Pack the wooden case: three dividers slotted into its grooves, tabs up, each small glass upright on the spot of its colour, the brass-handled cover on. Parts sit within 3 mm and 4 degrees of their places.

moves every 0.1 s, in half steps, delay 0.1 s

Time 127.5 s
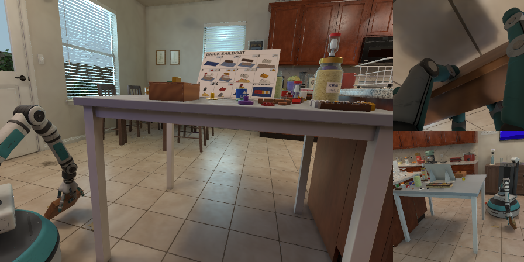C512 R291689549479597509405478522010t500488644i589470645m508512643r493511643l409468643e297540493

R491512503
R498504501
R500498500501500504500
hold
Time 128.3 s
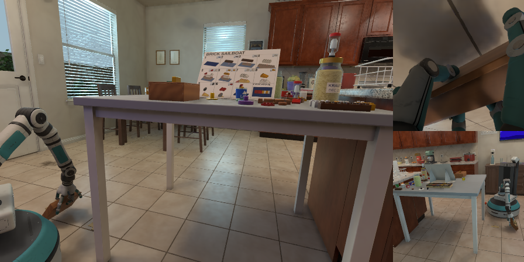C512 R288693550477597510406475522010t500488644i589470645m508512643r493511643l409468643e297543495

R499518498
R499510498
R500508500502500499500t500512493m498493497r501493497l502503501
Rt500504498m499498499r500498499l501501500
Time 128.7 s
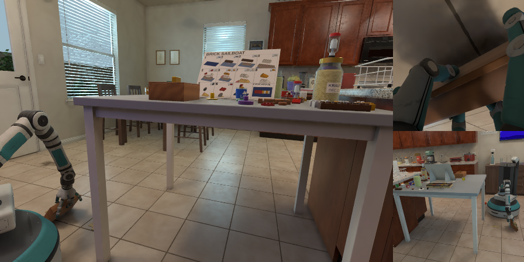C512 R288698549478597511406475522010t500488644i589470645m508512643r493511643l409468643e297546497

Rt500499500i500501500m500501500r500501500l499500500
R497494499498500505500i500501500r499501500l499500500
R496490501496500508500t500501499i500501500m500499500r500499500
R496488501497500510500t500501499i501500500m501500500r500499500
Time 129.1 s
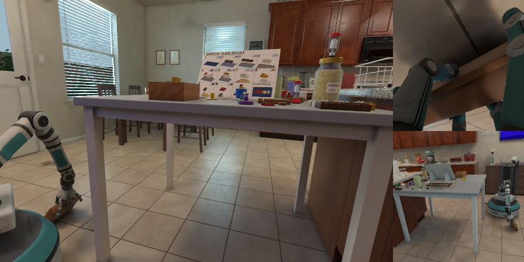C512 R288699549476596511406474522014t500486644i589470645m508513643r493513643l407467643e297547497

R496488501497500510500t500500499m501501500r499499500
R496488501497500510500t500497499m503504500r497502499l502502501
R497486503497500510500t500497500i506499497m503503501r497501500l495501497
R501486502499500509500t500494500m504505501r495503500l494501497
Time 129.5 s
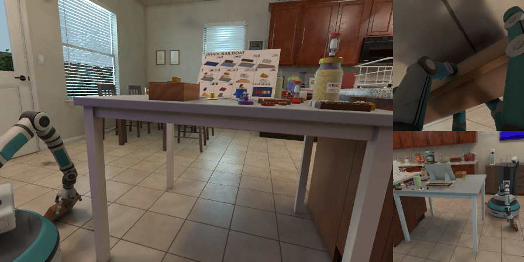C512 R287697549471595509408469522018t500484645i590469645m510515643r492514644l408466643e299547497

R504488501501500508500t500494500i511498493m504505501r495503501l492500496
R504488501503500508500t500490500i513497491m507508502r492507502l487498492
R504488499502500506500t500492501i515497489r492507502l488499492
R502490499t500489501i512497491m505506502r494508502l489499492
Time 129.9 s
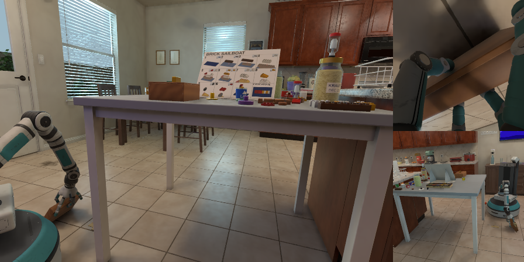C512 R287695550465593509410464522033t500475645i600467639m515521645r486519645l400466639e301547497

R502492499t500495501i507498495m503504501r497505501l488498490
R501492497i502499498l489498490
R501492497t500499500i502499498m501502500r499502500l490498490
R500492500i501500499l499499499
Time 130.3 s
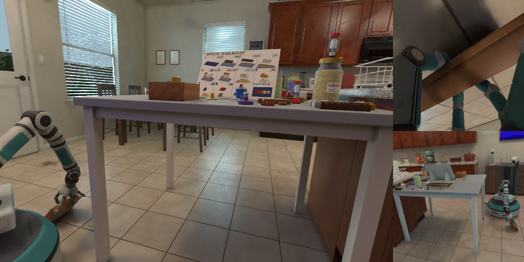C512 R287694550464593509410463522051t500465647i612464630m520527646r480526646l385464627e301546496

R500492500499500498500t500499500m501502500r499502500l504500504
R502492499499500496500m501501500l506500506
R503494501499500496500
hold
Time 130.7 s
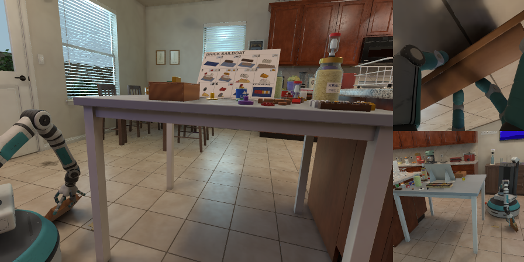C512 R288692550465593509409464523055t500463647i613464629m521528646r479528646l385463627e301545495

Rt500502499
hold
Rt500503499
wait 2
R506506498501500504500
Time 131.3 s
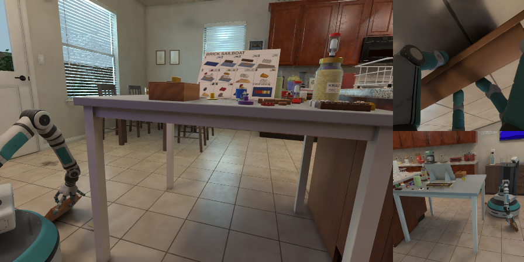C512 R288692550466594508409465523055t500464647i613464629m521528646r479528646l387463629e301545495

R514514497503498509500
R519518495505498515500
R521520494505500519500
R524522496506500521500
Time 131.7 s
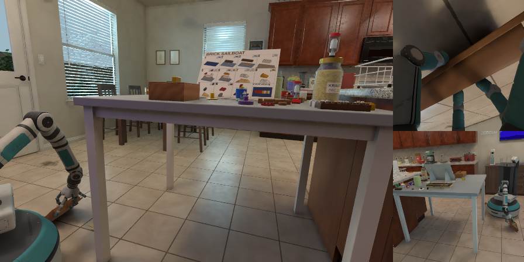C512 R290695549460591510411459521055t500464647i613464629m521528646r479528646l387463629e305548497

R523522494506500521500
R521522494506500521500
R521524494505500519500
R521524494505500519500t500502499
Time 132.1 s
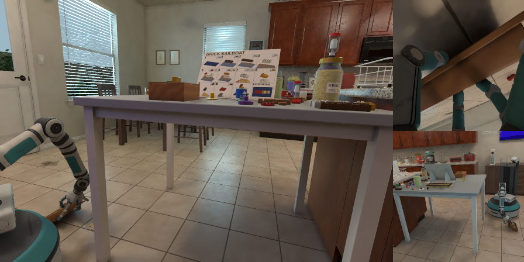C512 R295701548444582513420442519055t500464647i613464629m521528646r479528646l387463629e317559499

R519524495506500521500
R518526496506500521500
R515528495506500521500t500503500
R513528495505500519500
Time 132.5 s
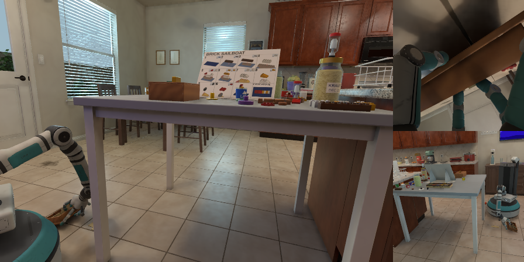C512 R298706547433573516429431517055t500464646i613464629m521528646r479528646l387463629e323567500

R513526495504500518500
R512520498t500503499
R512512498501502497500
R518502496498502488500
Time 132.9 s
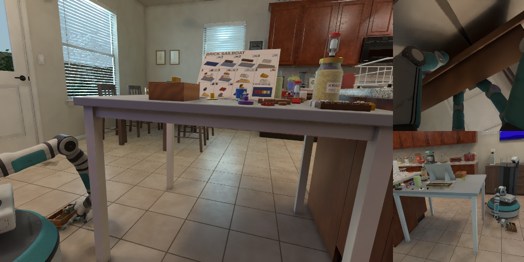C512 R301712547425564517438423515055t500465647i613464629m521528646r479528646l387463629e330578501

R521498493496500482500
R521496493496500484500
R519496493498500488500t500499500
R513496495t500498500
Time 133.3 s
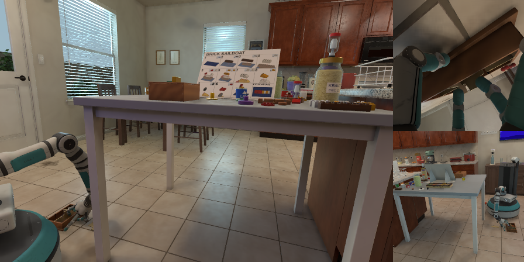C512 R305713545432571517431430517053t500467646i613464629m521528646r479528646l387463629e329574500

hold
hold
hold
R506484498498500494500
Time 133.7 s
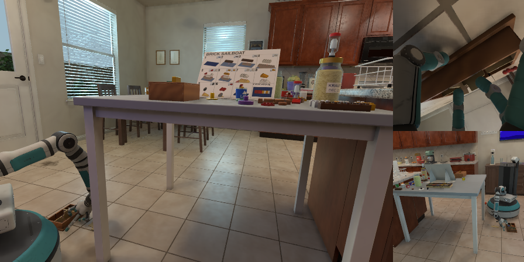C512 R307713545433573516429432517054t500465646i613464629m521528646r479528646l387463629e329573499

R511468496498500488500
R519448493496500482500
R524434489492502477500
R515434484487510475500
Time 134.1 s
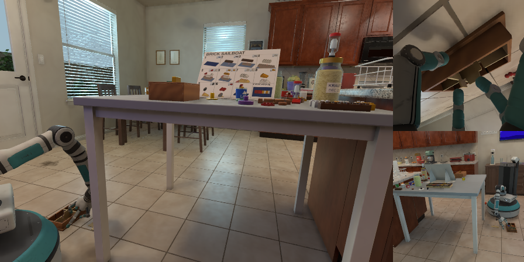C512 R310705544441580514423440519054t500465646i613464629m521528646r479528646l387463629e328565497

R503442478483516476500
R495448474484520478500
R495448474484522478500
R493450475482522479500
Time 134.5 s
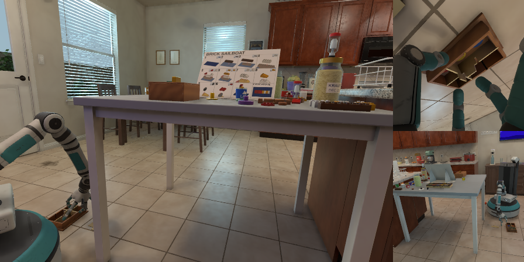C512 R312693539458590511417457536054t500465646i613464629m521528646r479528646l387463629e320547491

R493450475484524478500
R493450475486524479500
R493450475488524479500
R495452474487524477500
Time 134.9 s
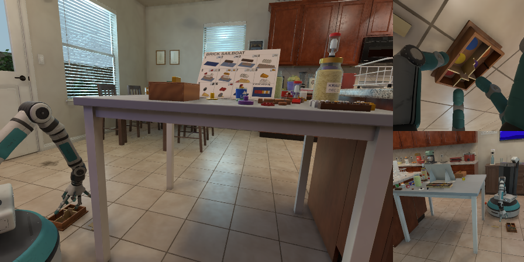C512 R311682533475597506420475554054t500465646i613464629m521528646r479528646l387463629e311534483

R493450475489524476500
R494450477490526478500
R494454477493524479500
R496464482494520483500
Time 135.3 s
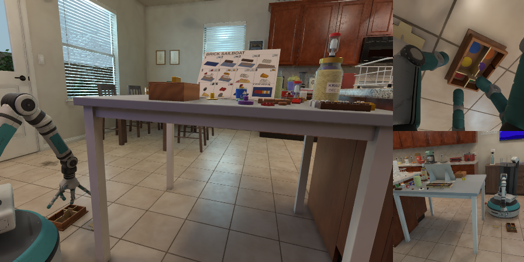C512 R310672528492600502429493570054t500465646i613464629m521528646r479528646l387463629e302524474

R498476488496514489500
R500488494498506494500
R501496496499502498500
R500498500
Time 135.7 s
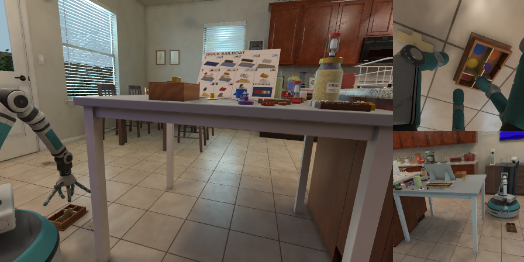C512 R310668525500600500434500575054t500465646i613464629m521528646r479528646l387463629e298521470

R500498500
Rm500501500r500501500
Rt500492503m505507503r495507503
Rt500475506m515521505r485521505
Rt500457503m522531503r477531503
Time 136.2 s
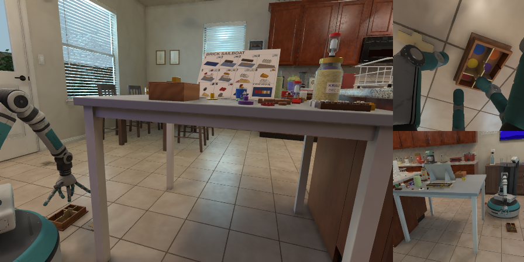C512 R310668525500600500434500576057t500464647i613464629m522530647r478530647l387463629e298521470

Rt500457498m527537497r473537497
Rt500469495m520527495r480527495
Rt500484496
hold
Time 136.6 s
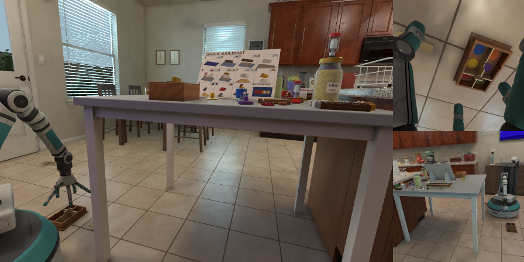C512 R310668525500600500434500576156t500414648i613464629m550569648r450569648l387463629e298521470

hold
hold
R509506501500506500500t500505500m499499500r501499500
R522518501500514500500t500509500m497496500r503496500
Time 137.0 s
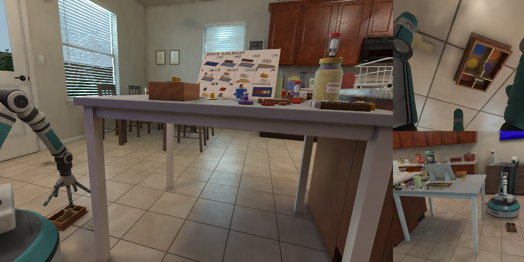C512 R310668525500600500435500576158t500410647i613464629m553572647r447572647l387463629e298521470

R541536502500528500500t500511500m495493500r505493500
R560550506500540500500t500510500m494492500r506492500
R575564507500550500500t500508500m494491500r506492500
R586574509502556499500t500506500m493491500r506491500
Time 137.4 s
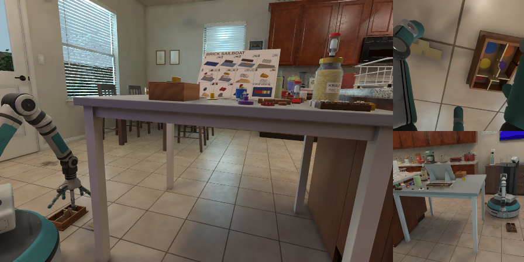C512 R320677526500600500455500589142t500423647i613464629m547564647r453564647l387463629e307528478

R590578508502560499500t500504500m493491500r506491500
R590576508499560498500t500504500m493491500r506491500
R588574509499558498500t500505500m493491500r507491500
R584572508501554497500t500507500m493491500r507491500
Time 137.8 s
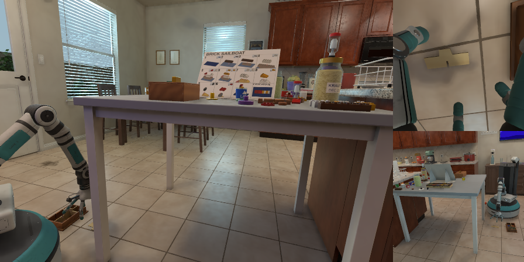C512 R337692528499600499493501600123t500428647i613464629m540555647r459555647l387463629e318539486

R570560507502548499500t500508500m493491500r507491500
R558546507502538499500t500508500m493491500r507491500
R540530505501526497500t500508500m493490500r507491500
R522518503501514497500t500508499m493490498r507491499
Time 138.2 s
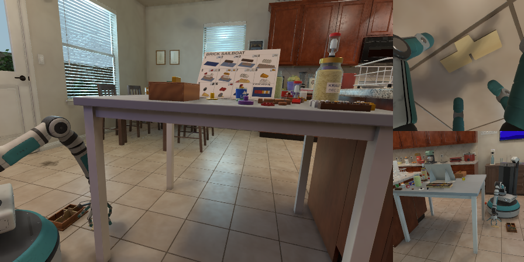C512 R354707530499600500531500595097t500438647i613464629m531543647r468544647l387463629e330555490

R511508500500506500500t500508499m493490494r507490495
R503500501500502500500t500509499m493490490r507490491
Rt500510500m494491489r506491490
Rt500511498m497496494r506492490
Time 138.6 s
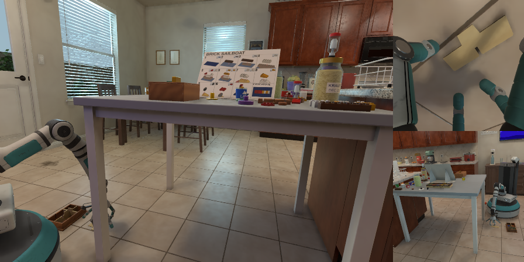C512 R356709530500600500536500593069t500449646i613464629m522530640r477531641l387463629e331556491

R499498498t500511494m498496495r503496494
Rt500511490m498497497r502497496
Rt500510489
Rt500508495m499500500
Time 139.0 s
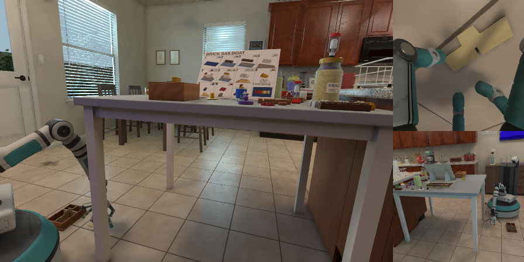C512 R356709530500600500535500593053t500461641i613464629m519526634r481526633l387463629e331556491

Rt500504500i497501502m497497498r503496498l502501501
Rt500498502i500499500m500499500r501500500l500501500
Rt500500497i501500500
R500506500t500502497i501500500m499499499r501499500l499500499
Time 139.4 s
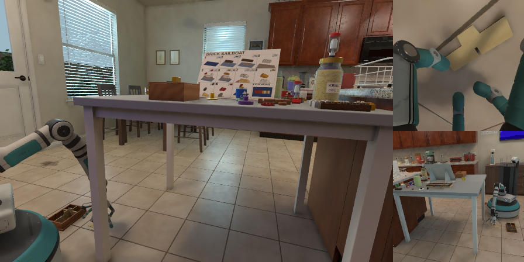C512 R356709530500600500535500594044t500468637i611464630m517524632r483523632l389464630e331556491

R500520500t500508495i496502504m496495497r503495498l504501504
R500530500t500501499i499500500m500501500r499500500l500499500
R500532500t500500499r498502501
R500528500i504498496
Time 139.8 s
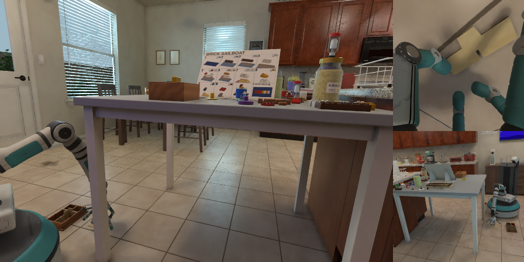C512 R356713530500600500535500594038t500472632i610465632m515521631r484521631l389464631e332559492

R500522500t500499500i502499498l498500498
R500520500l498500498
R500520500i502500498
R500520500l497499497
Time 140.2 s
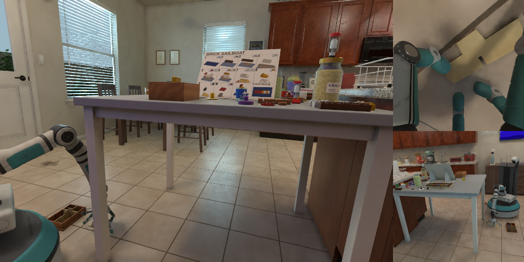C512 R356719530500600500535500594044t500470632i611464631m517524632r482525632l389464631e333564494

R500518500
R499514498
R500506500l498499498
hold
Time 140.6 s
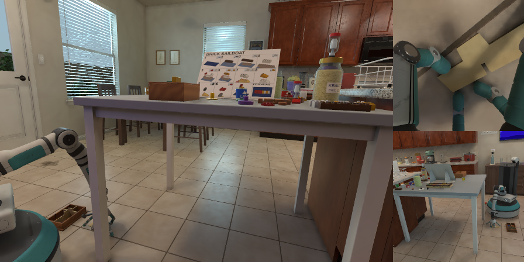C512 R356723530500600500535500594045t500469632i613464629m517524632r482525632l388464630e334568495

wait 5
R500500500
hold
hold
Ri499500501m500499500r501499500l501500501
Rt500502499i496501504m498497499r502497499l503501503
Rt500503498i494502505r502497498l507502506
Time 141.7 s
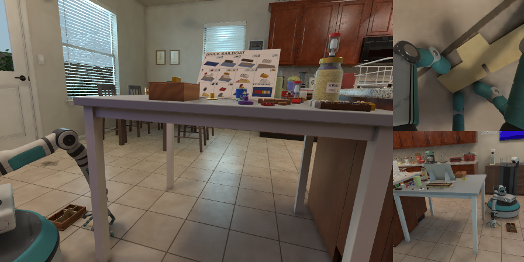C512 R356724530500600500535500594044t500469632i613464629m517524632r482524632l387463629e334568495

Ri494502505l507503507
Ri494502505l507503506
Rt500502500i494502505m498498499r502498500l506502505
Ri494502505l506502505
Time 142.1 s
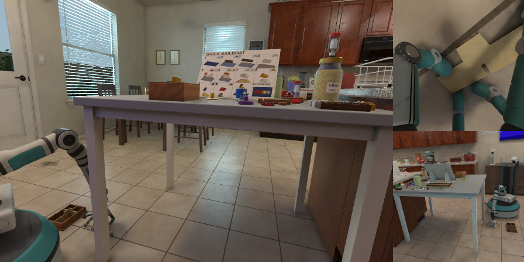C512 R356723530500600500536500593038t500473631i607465634m516521631r484522631l393465635e334568495

Ri494502505
Rt500502500i494502505m499498500r501498500l505502504
Rt500503499
hold
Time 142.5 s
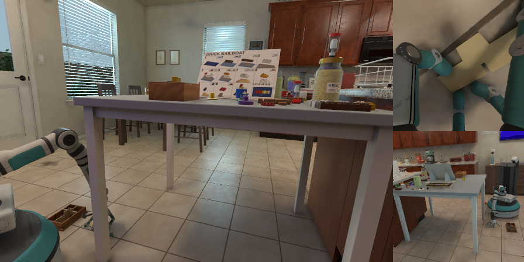C512 R356723530500600499535501594036t500473632i606466636m514521632r485521632l395466636e334568495

R500496500i496501503m500497500r501497499
R500490500l504501503
R500484500
R500480500
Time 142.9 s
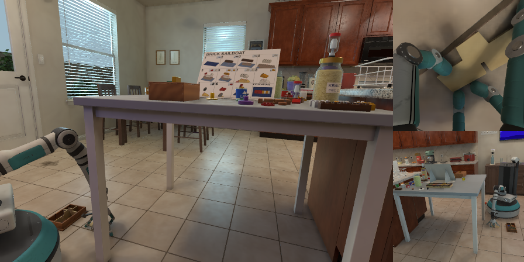C512 R356722530500600500535500594036t500473632i602467639m515521632r485521632l398467638e334567495

R500478500
R499480498
R500480500
R500480500
